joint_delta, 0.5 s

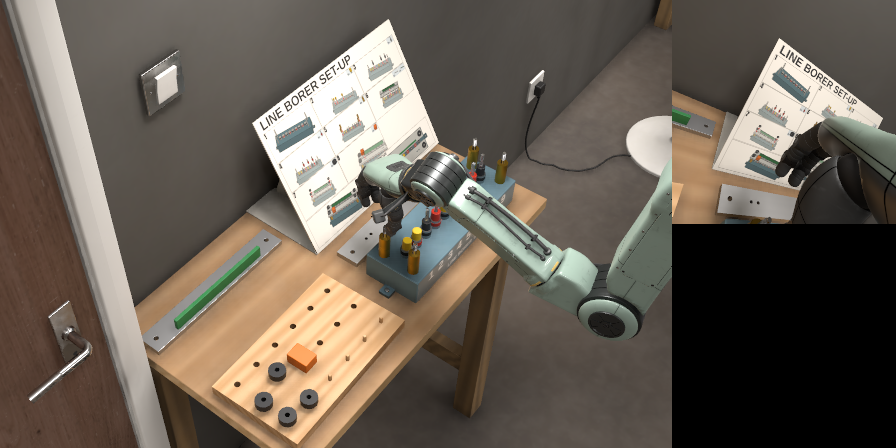R joints -4 4 118 -27 -85 31, 585 -50 165, 9 -10 -99, 82 -56 13, 57, tips 19 18 149, 31 94 150, 8 94 150, -13 48 79. Torso joints 721. Base. Camera 71 1035 1426, 33 -59 -73, -87 -49 0

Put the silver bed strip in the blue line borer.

R444575372343439715501t500500500i500500500m500500500r500500500 B500500500
